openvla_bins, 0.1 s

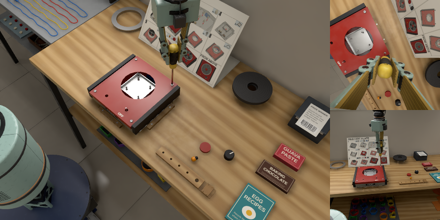R 27 -181 987, 0 54 84, 97 -20 13, 30. Base. Camera 947, 0 -55 -84

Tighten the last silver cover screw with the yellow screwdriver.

128 128 128 128 145 154 29 128 128 128
